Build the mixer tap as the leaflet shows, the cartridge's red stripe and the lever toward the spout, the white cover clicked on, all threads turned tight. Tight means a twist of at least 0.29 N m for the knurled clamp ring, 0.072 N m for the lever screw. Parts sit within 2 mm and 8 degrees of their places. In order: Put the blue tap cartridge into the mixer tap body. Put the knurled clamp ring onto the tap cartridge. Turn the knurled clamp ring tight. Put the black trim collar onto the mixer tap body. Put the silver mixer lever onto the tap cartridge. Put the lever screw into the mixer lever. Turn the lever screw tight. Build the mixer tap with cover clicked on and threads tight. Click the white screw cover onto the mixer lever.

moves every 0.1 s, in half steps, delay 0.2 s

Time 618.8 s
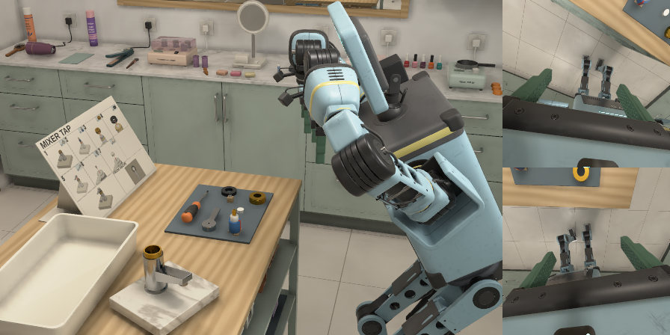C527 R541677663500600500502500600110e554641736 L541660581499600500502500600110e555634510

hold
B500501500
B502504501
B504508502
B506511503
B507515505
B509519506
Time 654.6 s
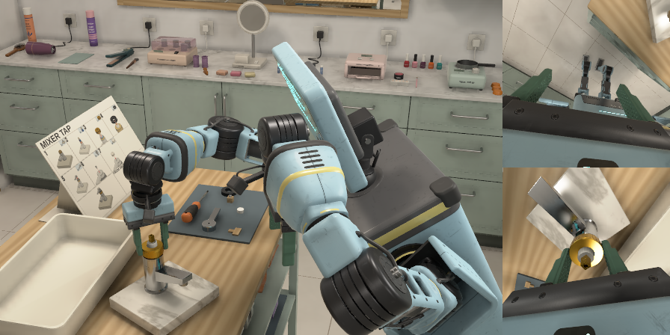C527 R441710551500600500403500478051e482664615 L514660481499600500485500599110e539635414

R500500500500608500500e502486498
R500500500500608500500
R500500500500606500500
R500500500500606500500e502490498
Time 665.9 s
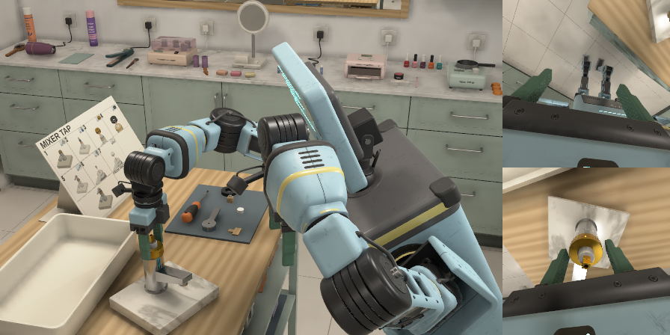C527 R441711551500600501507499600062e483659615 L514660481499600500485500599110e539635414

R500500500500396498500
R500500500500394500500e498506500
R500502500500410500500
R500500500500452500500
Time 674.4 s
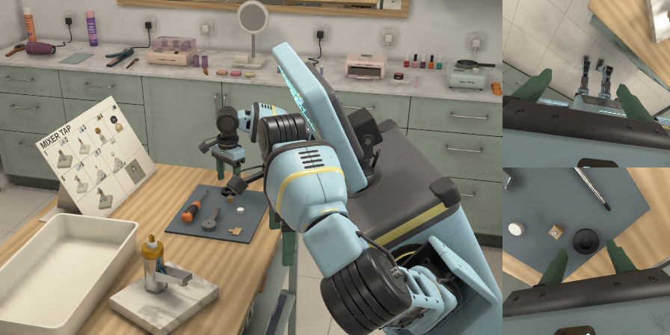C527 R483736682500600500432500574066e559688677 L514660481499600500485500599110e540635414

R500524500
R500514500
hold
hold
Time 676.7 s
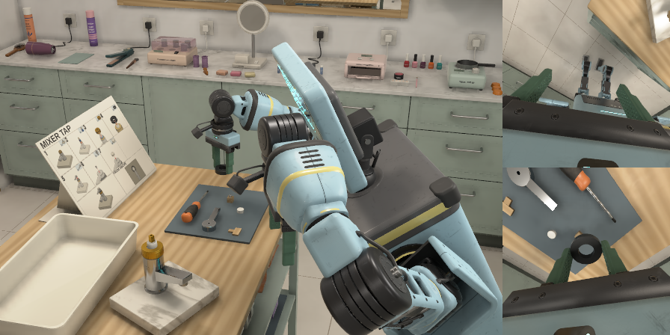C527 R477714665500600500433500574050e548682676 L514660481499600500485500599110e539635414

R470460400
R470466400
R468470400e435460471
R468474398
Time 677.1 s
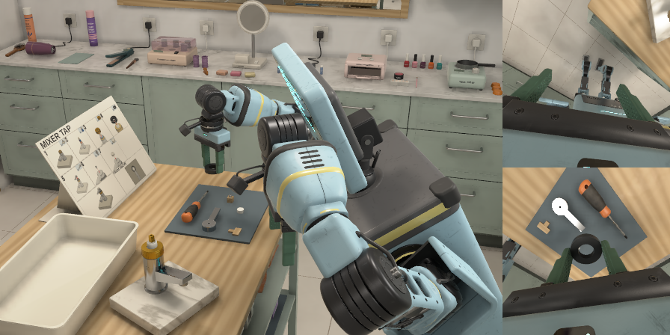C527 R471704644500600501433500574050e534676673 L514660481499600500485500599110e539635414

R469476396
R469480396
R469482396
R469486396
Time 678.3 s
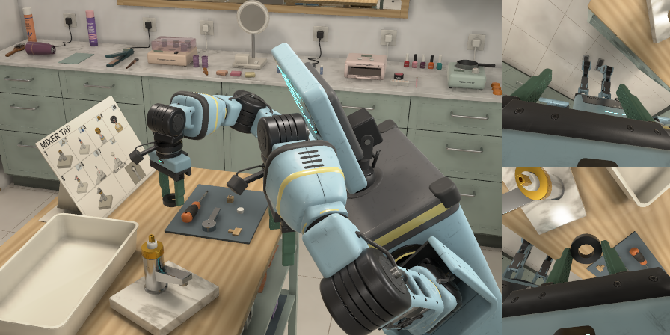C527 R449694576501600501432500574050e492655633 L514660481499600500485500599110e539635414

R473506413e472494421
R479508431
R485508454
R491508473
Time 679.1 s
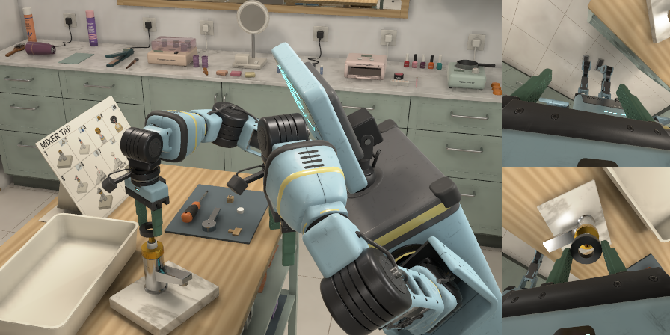C527 R441696551500600501432499574050e484654612 L514660481499600500485500599110e539635414

hold
R500504500
R498508500
R498510502
R500512502
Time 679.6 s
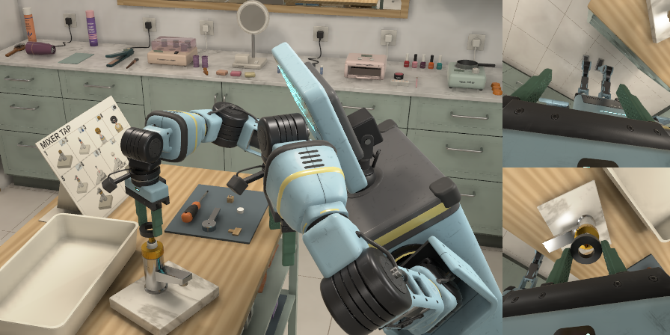C527 R441696551500600501432500574050e484654612 L514660481499600500485500599110e540635414

R500512500
R500512500
R500512500
R500512500
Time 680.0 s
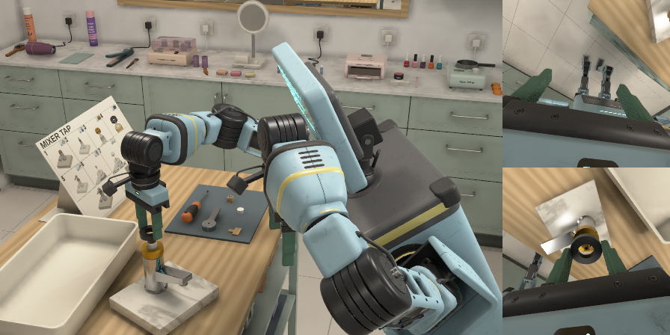C527 R440699551500600501432499574050e484656613 L514660481499600500485500599110e540635414

R500510500
R500510500
R500512500
R500512500
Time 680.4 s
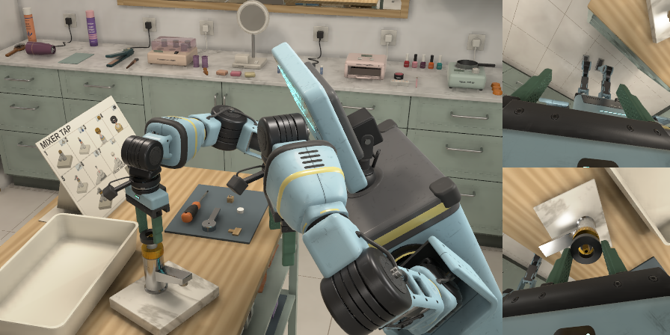C527 R440701551500600501432499574050e484657613 L514660481499600500485500599110e540635414

R500510500
R500510500
R500512500
R498516500
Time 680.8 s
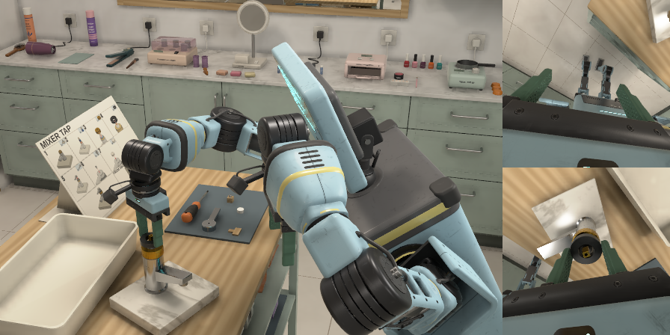C527 R441704551500600501432500574050e483658614 L514660481499600500485500599110e539635414

R498514500
R498510498
R498506498
hold
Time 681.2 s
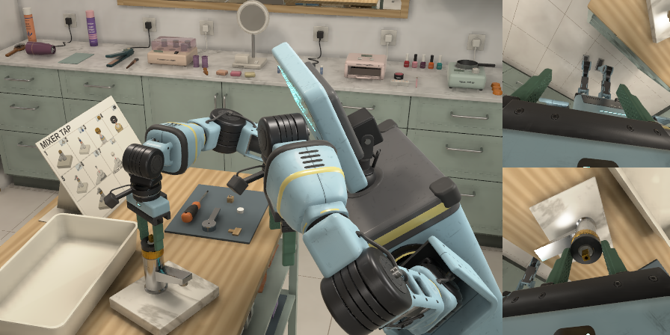C527 R441706551500600501432499574050e483659614 L514660481499600500485500599110e539635414

hold
R498500500
hold
hold
hold
R500500500
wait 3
R500500500500500500511
hold
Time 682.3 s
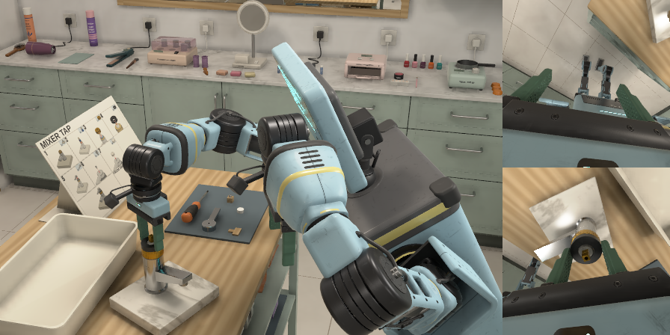C527 R441706551500600501432499574050e483659614 L514660481499600500485500599110e540635414

hold
hold
R500498500
R500486500
R500470500
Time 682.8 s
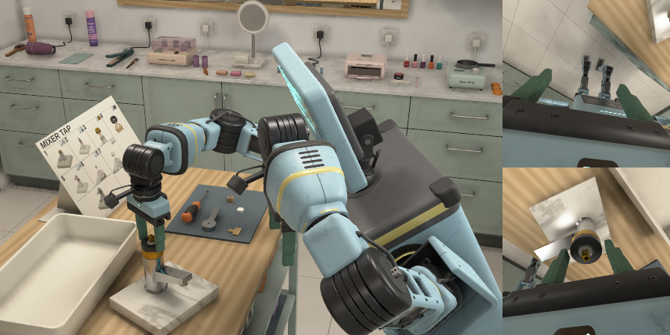C527 R441706551500600501432499574061e483659614 L514660481499600500485500599110e540635414

R500454502
R505448513
R516460542500496500500
R527480573500492500500e525492571
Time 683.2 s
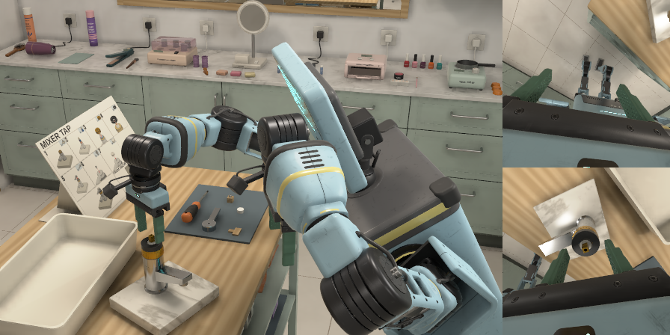C527 R441697552500600501432499574061e484656614 L514660481499600500485500599110e540635414

R533496592500488500500e531504588
R534500598500484500500e537510590
R534506598500484500500e541516589
R534510596500484500500e545520585
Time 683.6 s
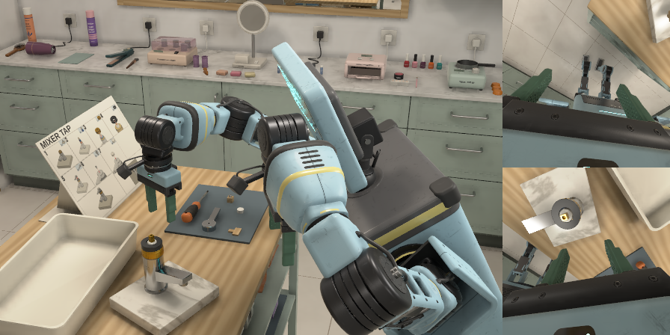C527 R448695570500600500426499567061e491656631 L514660481499600500485500599110e539635414

R534516596500484498500e548524579
R534522598500484498500e552528576
R532526596502482500500e557532572
R532532594502482500500e559534567
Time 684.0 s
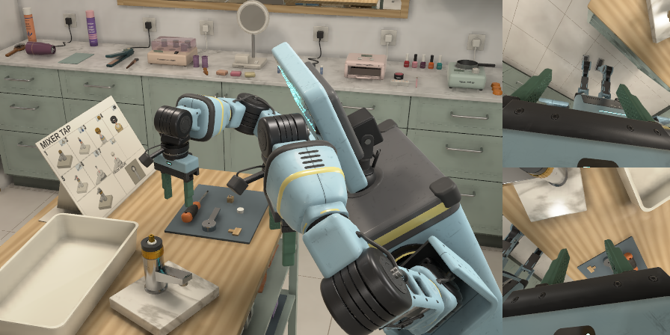C527 R456698591500600500418500558061e502661649 L514660481499600500485500599110e540635414

R533538592500484498500e566532563
R531544588500484498500e566536557
R528554581500484500500e567540551
R526564575500484500500
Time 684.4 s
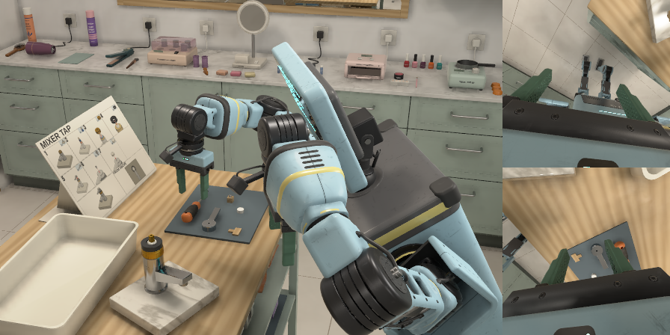C527 R463706611500600500412500547061e516669663 L514660481499600500485500599110e539635414

R523574567502484500500
R517578552502484500500
R510576535500484500500
R506566521500484500500
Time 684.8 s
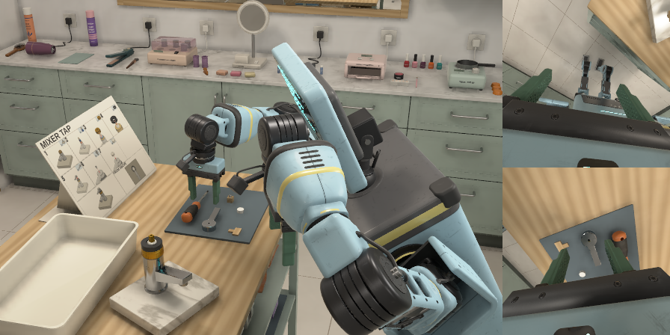C527 R468722625500600500406500535061e529677671 L514660481499600500485500599110e540635414

R503548508500488500500
R502532502500492500500
R500516500500496500500
R500504500
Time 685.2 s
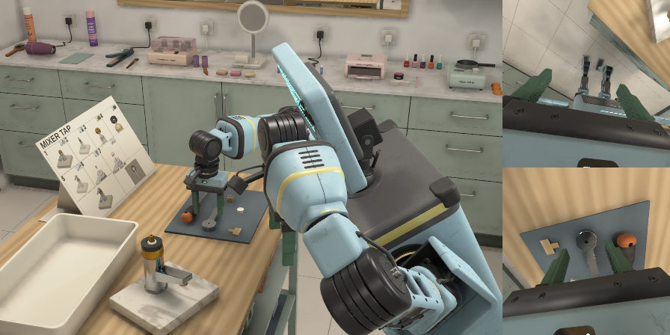C527 R469733628500600500404500526061e532680672 L514660481499600500485500599110e540635414

hold
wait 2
R500502500500500500497
R500510500
R500522500
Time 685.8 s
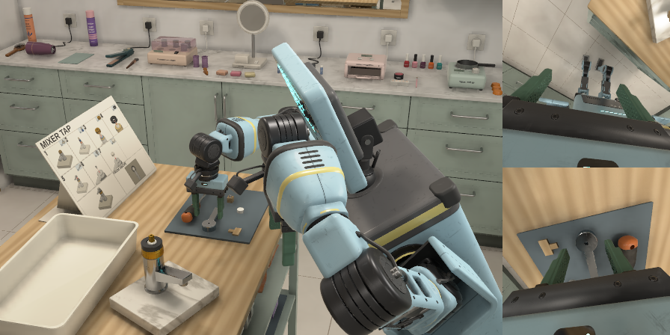C527 R469733628500600500403500526059e532680672 L514660481499600500485500599110e539635414

R498530500
R498534500
R500530502
R500522500
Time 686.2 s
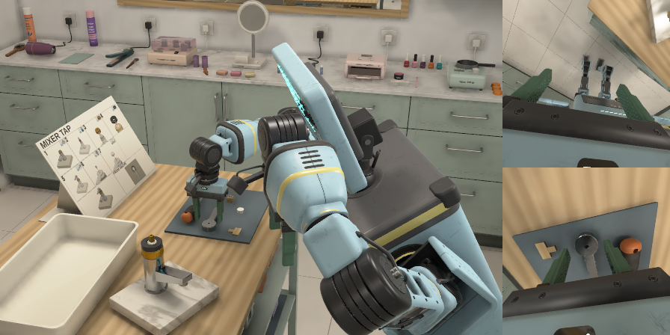C527 R469738628500600500403500526058e532681672 L514660481499600500485500599110e539635414

R500512500
hold
hold
R500500500500500500460
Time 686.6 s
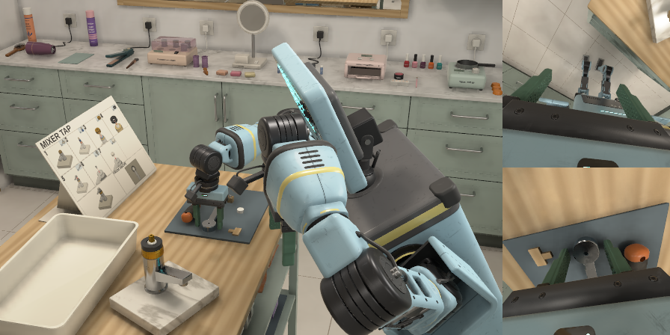C527 R469742628500600500403500526058e532681672 L514660481499600500485500599110e539635414

R500500500500500500460
R500500500500500500460
R500500500500500500460
R500496500500500500490
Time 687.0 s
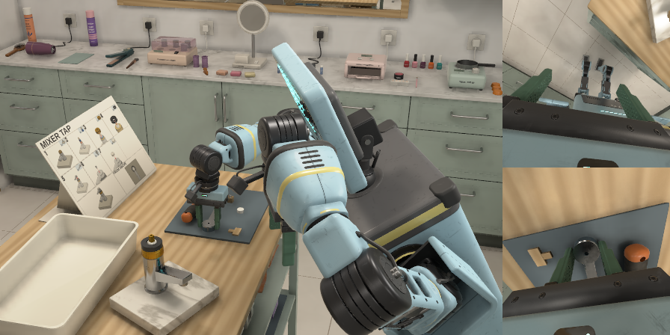C527 R469742628500600500403500526042e532681672 L514660481499600500485500599110e539635414

R500482500500500500490
R500464500500502500490
R499436494500512500500
R497414486500524500500
R491404471500540500500e471472487 Le500500500
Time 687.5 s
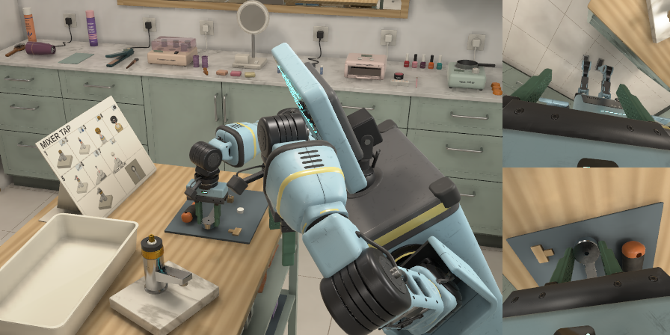C527 R469737628500600500404500527042e532680672 L514660481499600500485500599110e539635414

R486404458500552498500e458464479
R480410444500558498500
R475422431500558500500
R472432421500558500500
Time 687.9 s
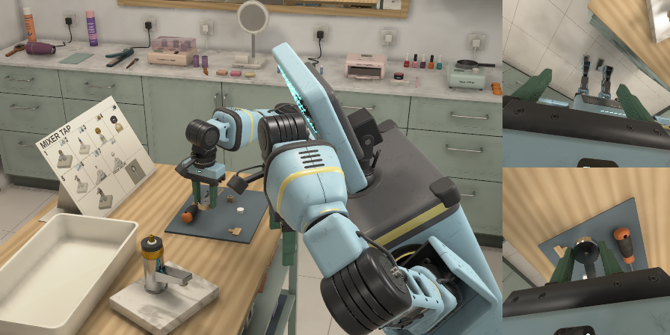C527 R467716621500600500418500557042e523674668 L514660481499600500485500599110e540635414

R471440412500558500500
R469450408500560500500e434456439
R468458406500560500500e439454433
R466466402498558500500e441460427
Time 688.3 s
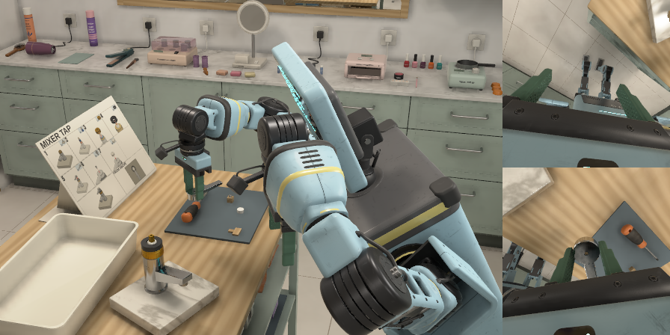C527 R460702603500600501450500586042e508665656 L514660481499600500485500599110e539635414

R464472400498558502500e444464422
R464478400500558500500e450466418
R466482400500558500500
R466490400500558500500
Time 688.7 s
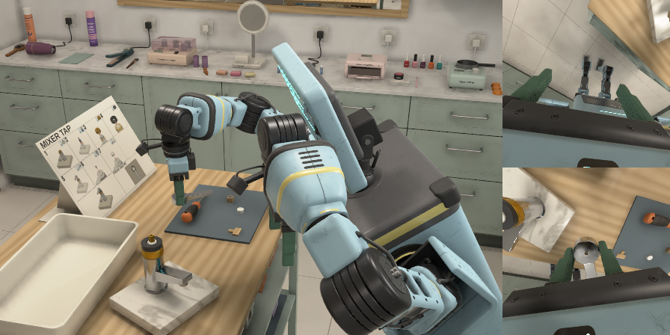C527 R452695582500600500492500600042e496656639 L514660481499600500485500599110e540635414

R466494402500560502500
R469500412500560502500
R473504427500556500500
R481510450498546500500e489492451
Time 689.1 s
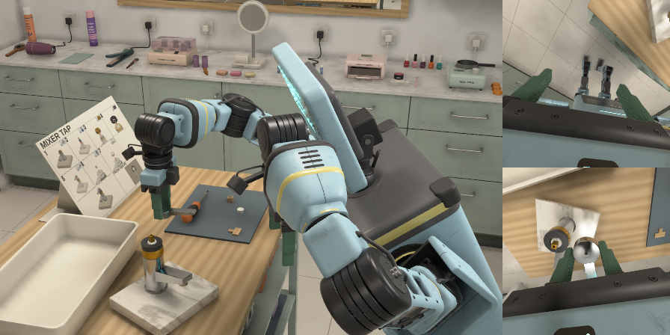C527 R444693561500600501536499593042e487652620 L514660481499600500485500599110e539635414

R489512471498532502500
R495506487500516502500
R498502496500506500500
R500500500
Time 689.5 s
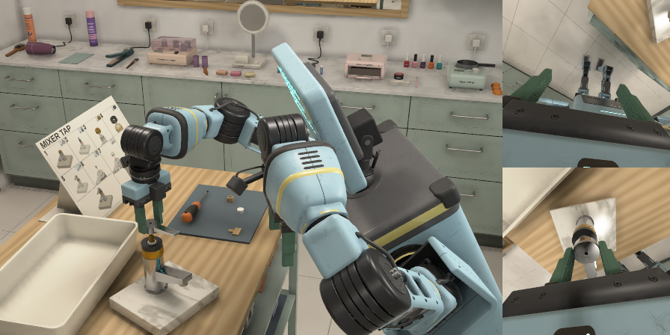C527 R441695551500600501562499578042e485651612 L514660481499600500485500599110e539635414

hold
hold
R500504502
R500508502500498500500
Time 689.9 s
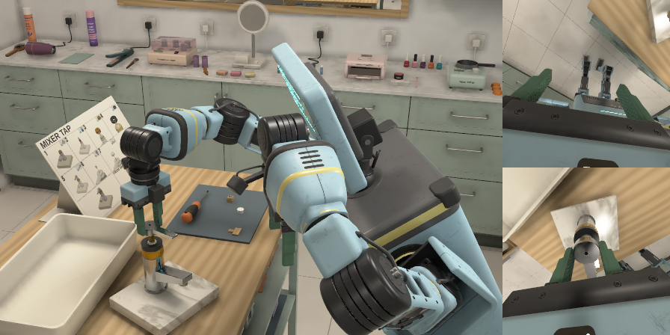C527 R441695551500600501563499578042e485652612 L514660481499600500485500599110e539635414

R502510502
R502510502500498500500
R500512502
R500512500
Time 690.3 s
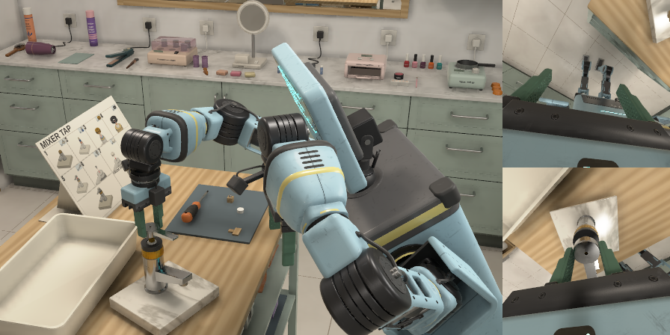C527 R441698551500600501562499578042e485653613 L514660481499600500485500599110e539635414

R500510500
R500510500
R500510500
R500510500
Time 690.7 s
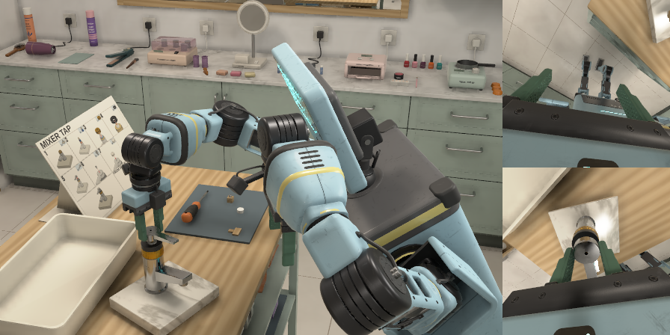C527 R441700551500600501562499578042e485654613 L514660481499600500485500599110e539635414

R500512500
R500512500
R500508500
hold
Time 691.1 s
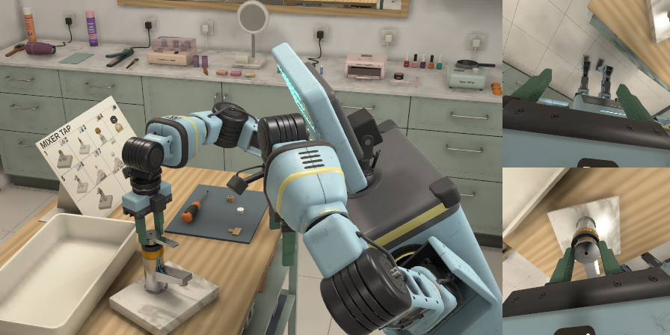C527 R441702551500600501562500578042e485655614 L514660481499600500485500599110e539635414

hold
R500500500
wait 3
R498500500500500500511
hold
hold
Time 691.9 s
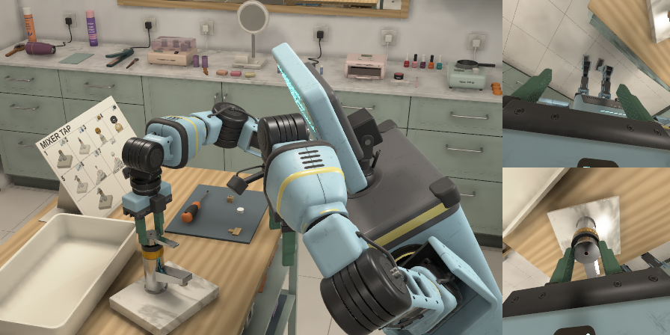C527 R441702551500600501562499578044e484655613 L514660481499600500485500599110e539635414

hold
R502498500
R502488500
R502474502
R503462508
